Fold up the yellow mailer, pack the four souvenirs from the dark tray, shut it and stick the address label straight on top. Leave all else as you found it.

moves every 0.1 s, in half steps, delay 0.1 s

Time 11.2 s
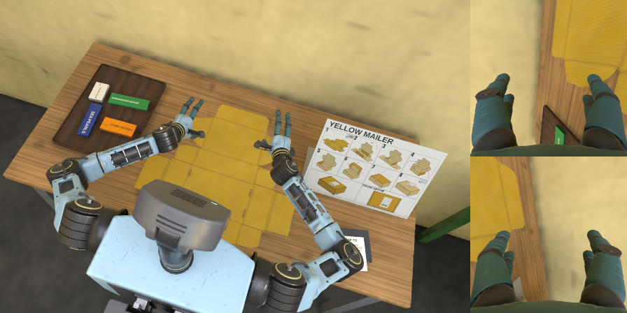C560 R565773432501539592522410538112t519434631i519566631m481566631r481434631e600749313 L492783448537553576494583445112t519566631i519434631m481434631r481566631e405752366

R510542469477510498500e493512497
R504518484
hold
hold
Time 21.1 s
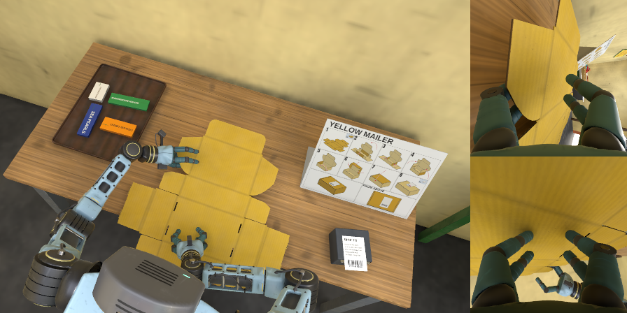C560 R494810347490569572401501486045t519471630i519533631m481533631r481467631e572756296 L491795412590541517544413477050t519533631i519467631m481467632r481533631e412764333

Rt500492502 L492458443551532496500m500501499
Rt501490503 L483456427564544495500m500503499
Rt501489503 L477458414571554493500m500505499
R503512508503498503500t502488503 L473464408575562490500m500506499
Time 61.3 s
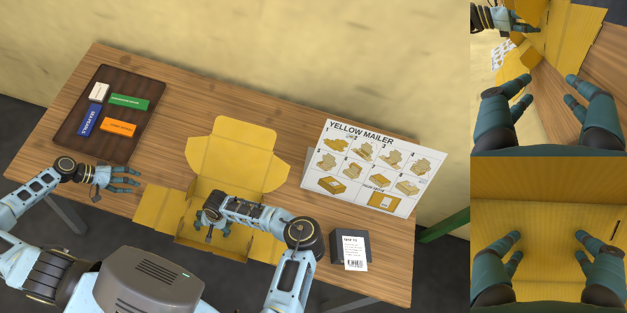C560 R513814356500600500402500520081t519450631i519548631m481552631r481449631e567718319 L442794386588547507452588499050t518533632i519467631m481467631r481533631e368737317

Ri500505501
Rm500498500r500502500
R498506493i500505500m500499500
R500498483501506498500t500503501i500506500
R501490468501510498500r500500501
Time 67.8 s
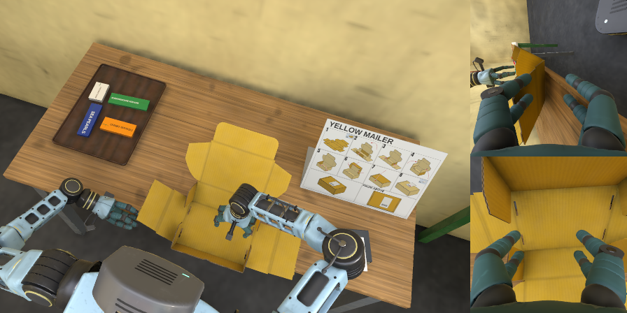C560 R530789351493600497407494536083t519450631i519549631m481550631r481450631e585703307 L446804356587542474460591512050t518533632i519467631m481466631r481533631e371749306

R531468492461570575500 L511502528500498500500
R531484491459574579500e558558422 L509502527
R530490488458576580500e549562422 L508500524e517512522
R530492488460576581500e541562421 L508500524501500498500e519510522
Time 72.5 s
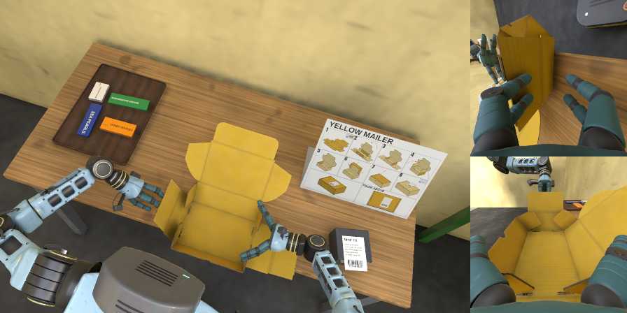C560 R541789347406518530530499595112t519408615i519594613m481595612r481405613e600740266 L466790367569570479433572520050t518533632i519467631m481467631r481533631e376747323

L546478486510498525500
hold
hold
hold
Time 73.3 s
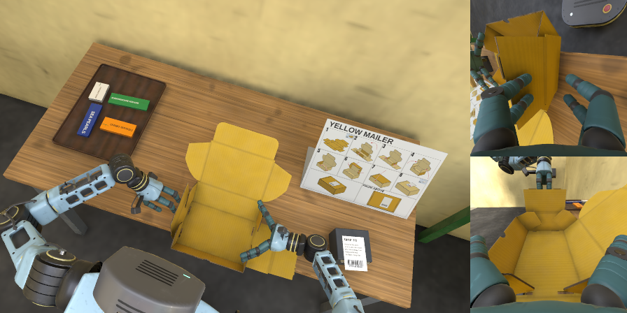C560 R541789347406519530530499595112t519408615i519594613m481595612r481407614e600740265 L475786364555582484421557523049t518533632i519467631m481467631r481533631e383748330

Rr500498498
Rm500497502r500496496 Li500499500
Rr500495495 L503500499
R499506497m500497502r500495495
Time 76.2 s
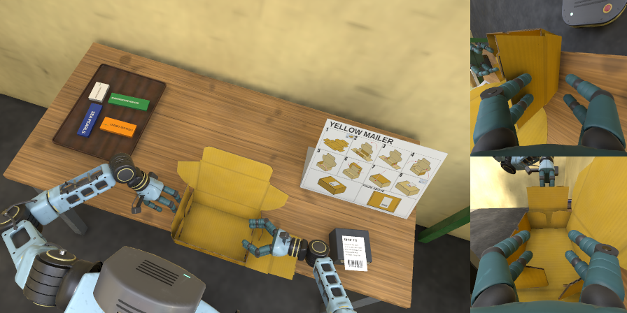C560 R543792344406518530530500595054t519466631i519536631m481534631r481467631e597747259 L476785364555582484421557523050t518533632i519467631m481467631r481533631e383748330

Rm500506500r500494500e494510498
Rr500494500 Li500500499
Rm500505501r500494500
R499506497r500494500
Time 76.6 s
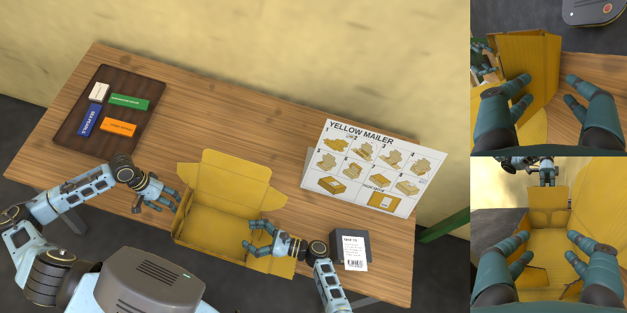C560 R543792343406518530530501595055t519465631i519535632m481535631r481467631e597748259 L476785364555582484421557523050t518533632i519467631m481467631r481533631e383748330

Rr500494500 Li500500501
Rm500502500r500494500 Li500500501
L513498494503500510500
L540492485508500529500
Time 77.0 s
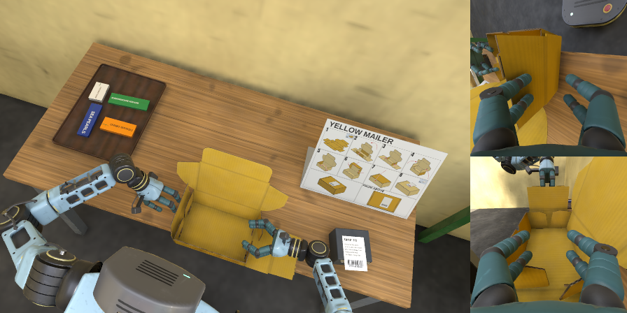C560 R543792343406518530530501595055t519465631i519536632m481537632r481465631e597748259 L476785364555582484421557523050t518533632i519467631m481467631r481533631e383748330

Rr500495500 L566494478514500548500
Rm500501499 L582502476519500563500
L582522476521500568500
Rm500500499 L572546479523500569500
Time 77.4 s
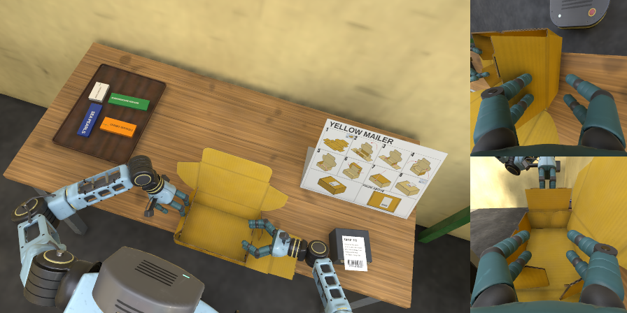C560 R543792343406518530530501595055t519465631i519536632m481537631r481463631e597748259 L483785362537592489411538526049t518533632i519468631m481468631r481533631e395751338

Rm500501500 L554568482520500559500i500498500m500498500
Rr500497500 L530588490515500540500m500497500
L511596494i500498500
L501596498m500495501
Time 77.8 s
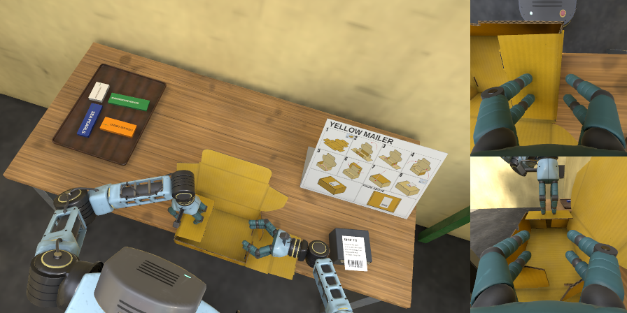C560 R543792343406518530530501595055t519465631i519536632m481536631r481463631e597748259 L493794359504600499404504528049t518533632i519468631m481470630r481533631e417752345

Rr500497501 L498580499
L496550499
Rr500498501 Li500501500
L496510499
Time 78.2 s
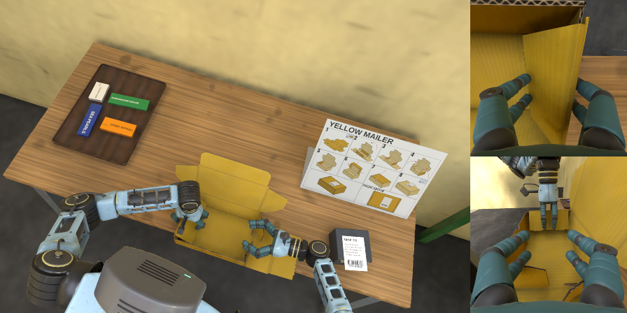C560 R543792343406518530530501595055t519465631i519536632m481536631r481463631e597748259 L493807359500600500404500528051t518533632i519466631m481465631r481533631e418755343

Rm500500501 Lm500501500
Rr500498500 Lm500502500
Lt500495500i500500501m500500499r500495500
hold
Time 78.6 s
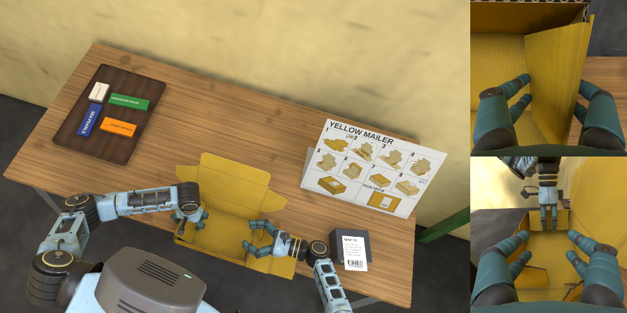C560 R543792343406518530530501595055t519465631i519536632m481536631r481464632e597748259 L493808359501600500404501528051t518533632i519466631m481465631r481533631e418756343

L494504500t500500499r500495500
L491504501t500490497i500519496m500518497r500485496
L491504501t500478493i500538488m500537489r500468488
Rm500501499r500498499 L491502501t500468487i500549477m500548479r500455476
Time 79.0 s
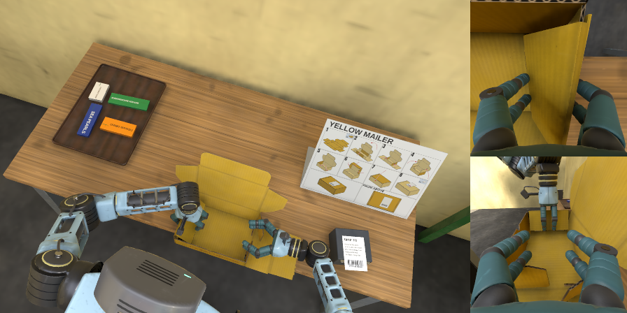C560 R543792343406518530530501595055t519465631i519536632m481536632r481464632e597748259 L493809360501600500404501528049t518530631i519465631m481465630r481529631e418756343

L494500500i500539481m500538482
L494500500t500475489i500532484m500531485
L494500500t500477490r500463479
Rr500497500 L494502500i500532483m500531484
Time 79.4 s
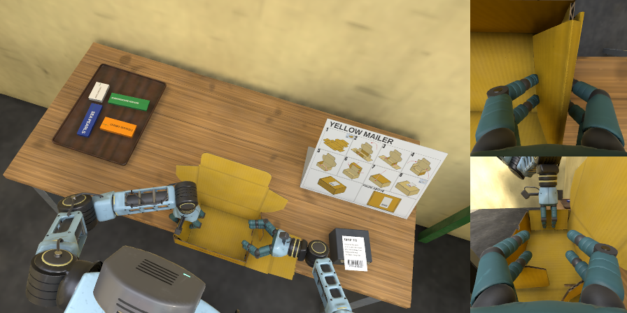C560 R543792344406518530530501595055t519465631i519536632m481536631r481464631e597748259 L491809360501600500404501528027t518522628i519479629m481479629r481521629e416756343

L491502501t500478491m500532484
L491502501
L489500502
Rr500497501 L489500502
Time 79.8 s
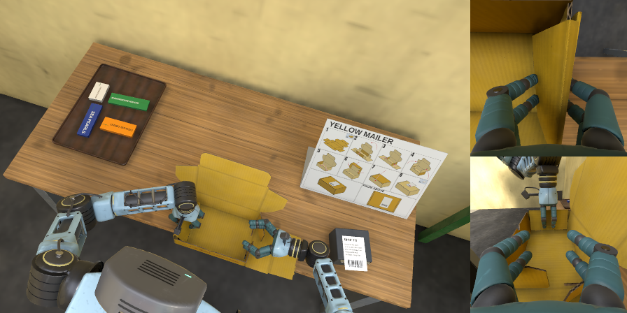C560 R543792343406518530530501595055t519465631i519536632m481537631r481464630e597748259 L491809360501600500404501528026t518521628i519478629m481478629r481520629e415756342

Rm500500501r500497501 L489500502
L490500503i500533482m500533482r500466480
Rm500499500 L490500503
Rm500499500
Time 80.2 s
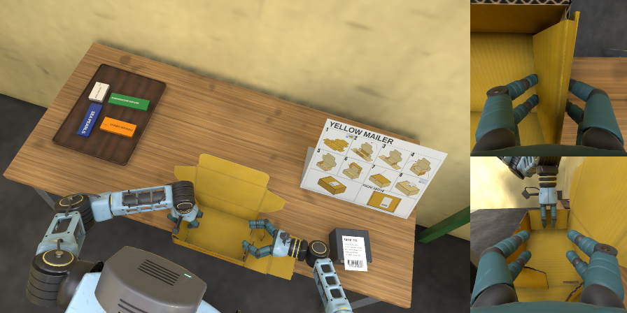C560 R543792343406518530530501595055t519465631i519536632m481537631r481463631e596748259 L489809360501600500404501528025t518519628i519478629m481478629r481519629e414755342

Rr500499500
Rm500499500 Lt500481492i500534482r500468482
Rr500500501
Rr500501500
hold
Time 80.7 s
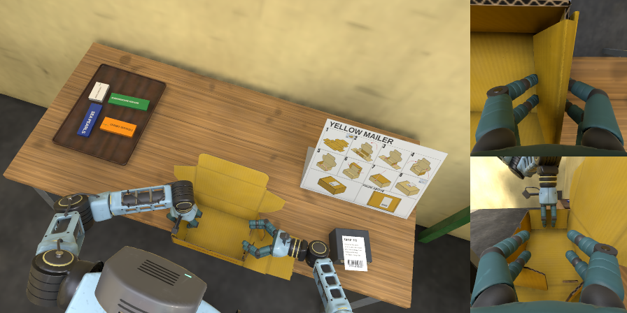C560 R543792343406518530530501595055t519465631i519536632m481536631r481463631e596748259 L489809361501600500404501528024t518519628i519479629m481478629r481518628e414755342

hold
L496506500t500484494i500531485m500531485r500471486
L496514500t500490497i500522491m500523491r500479492
L496518500t500494499i500517494m500517494r500485495
L496524500t500496500i500512496m500513496r500489497
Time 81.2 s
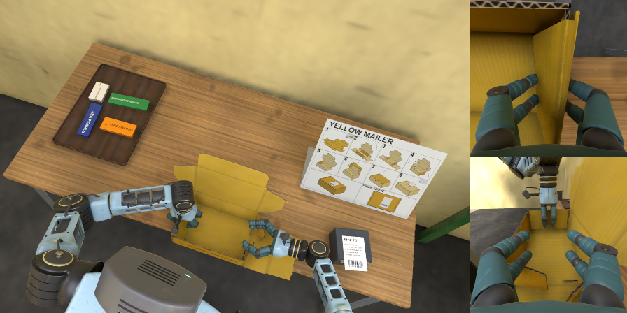C560 R543792343406518530530501595055t519465631i519536632m481536631r481464631e596748259 L489810361501600500404501528025t518519628i519478629m481478629r481519629e414755342

Lt500498500i500509497m500510497r500491498
L496524500499500502500i500508498m500508498r500492498
Lt500498500i500506499m500506499r500493498
Lt500499499i500505499m500504499r500494498
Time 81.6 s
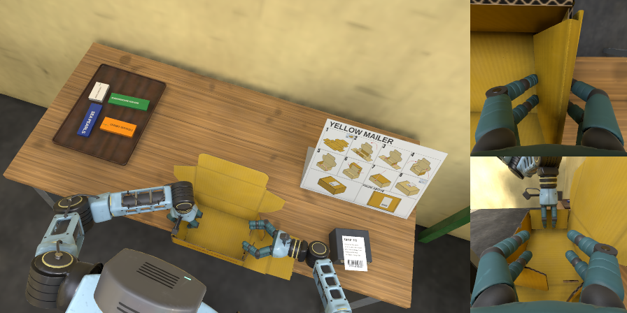C560 R543792343406518530530501595055t519465631i519536632m481536631r481464631e596748259 L489810361501600500404501528027t518521629i519478629m481478628r481520629e414755342

Lt500499500i500504500m500504500r500495499
Rr500498499 Lm500504500
Lt500499500i500504500m500504500r500495499
hold
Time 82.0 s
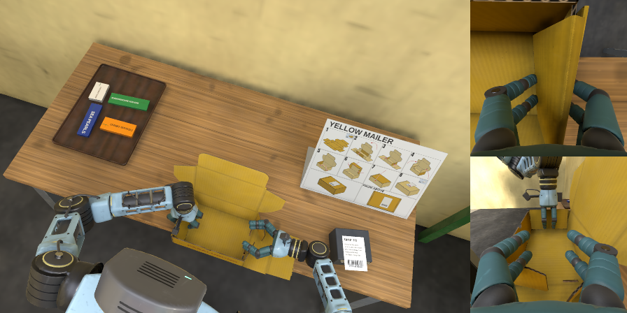C560 R543792343406518530530501595055t519465631i519536632m481535631r481464631e596748259 L489811361501600500404501528030t518522629i519476629m481476629r481521629e414756342

Lt500499500r500496499
hold
Rr500498501 L494506500t500491497i500518494m500518495r500483494
Rm500501500 L493498497t500480492i500533485m500532486r500469485
L492494499t500477490i500537481m500537482r500465481
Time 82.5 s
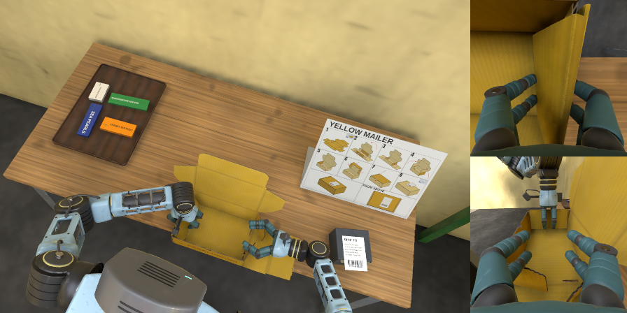C560 R543792343406518530530501595055t519465631i519536632m481535631r481464630e596748259 L489811361501600500404501528030t518522629i519476629m481476629r481521629e414756342

L490492498r500466481
L489492500t500480491
Rr500500501
Rr500500501 Lt500482492
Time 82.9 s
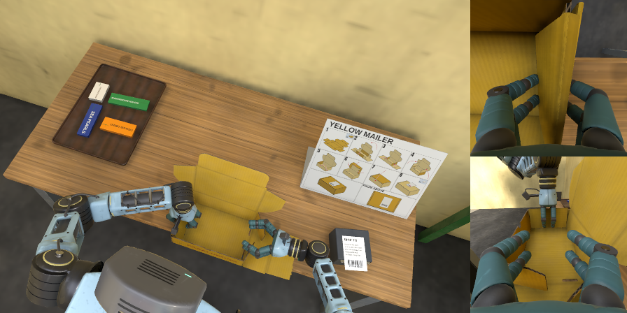C560 R543792343406518530530501595055t519465631i519536632m481536631r481463631e597748259 L488811361500600500404500528022t518518628i519480629m481480629r481518628e413756342

Rr500501500 L498498499
hold
Rm500501499
hold
hold
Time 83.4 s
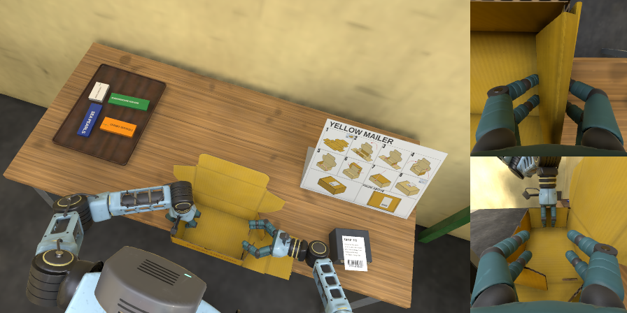C560 R543792343406518530530501595055t519465631i519536632m481536631r481464631e596748259 L488810361500600500404500528022t518518628i519480629m481480629r481517628e413755342

Rm500501500
hold
Rr500499499 L496500499
hold
Rm500500501
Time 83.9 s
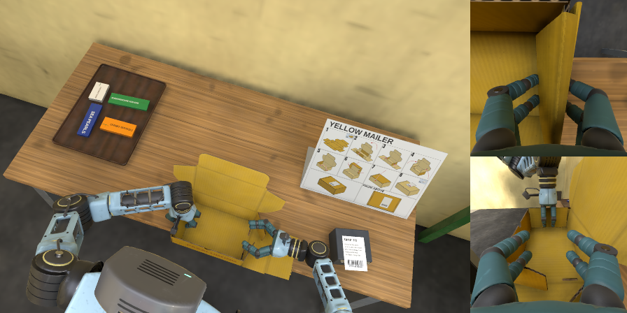C560 R543792343406518530530501595055t519465631i519536632m481537631r481464631e596748259 L488810361500600500404500528021t518518628i519480629m481480629r481517628e413755342

Rr500499500
Rm500499501
Lt500483493m500533481r500470483
hold
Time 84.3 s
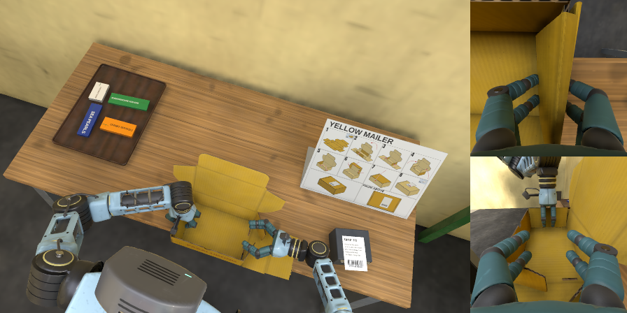C560 R543792343406518530530501595055t519465631i519536632m481537631r481464630e596748259 L488810361500600500404500528021t518518628i519480629m481480629r481517628e413755342

Rm500499500r500499501
L496498499498500495500
L494498500497500490500
L494498500496500488500
L491500501496502488500
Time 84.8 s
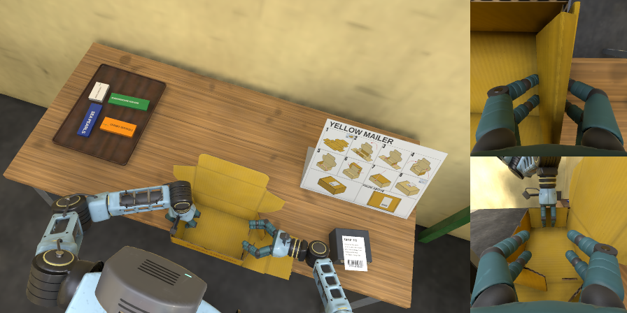C560 R543792343406518530530501595055t519465631i519536632m481536631r481463631e596748259 L487810361502600500404502527021t518518628i519480629m481480629r481517628e412755342

L493498502497502486500
Rm500500499 L493498502497500486500
Rr500501500 L494498500495500485500t500485494i500534480m500534480r500471485
L494500500495500485500
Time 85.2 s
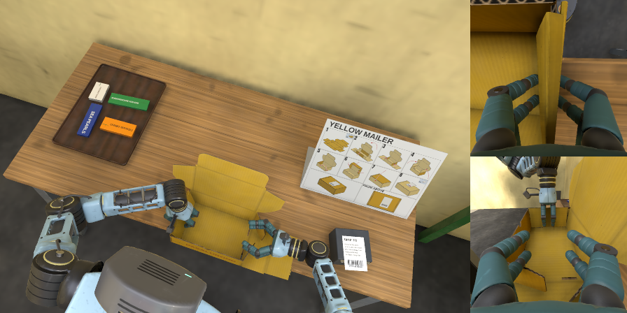C560 R543792343406518530530501595055t519465631i519536632m481536631r481463631e596748259 L487810361509600498404509528021t518517627i519480629m481480629r481516627e408755340

L494498500495500485500
L493498502495500485500
L494498500495500485500
L494500500497502486500
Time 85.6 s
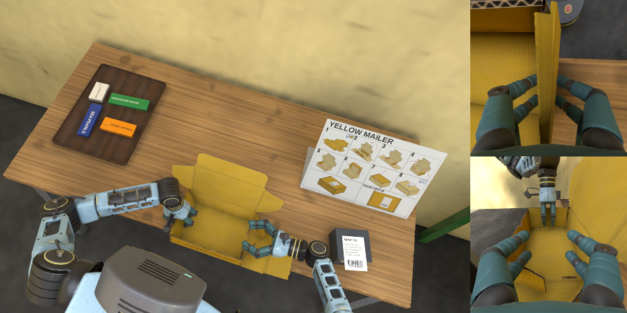C560 R543792343406518530530501595055t519465631i519536632m481536631r481464631e596748259 L486810361516599496405516527020t518517627i519480629m481480629r481516627e405755339

L496498500
Rr500501499 L496498500498500493500
hold
Rm500500501 Lr500473486
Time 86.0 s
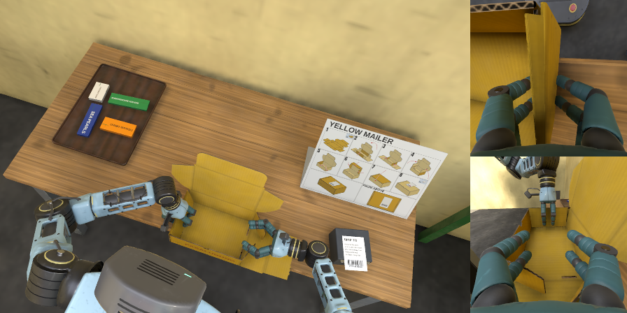C560 R543792343406518530530501595055t519465631i519536632m481536631r481464631e596748259 L486810361520598495406521527019t518516627i519481629m481480629r481516627e402755338

hold
hold
Lt500487496i500532481m500533481r500474488
Lt500489497i500530483m500530483r500477490
Rr500500501 Lt500490497i500528484m500529484r500479491
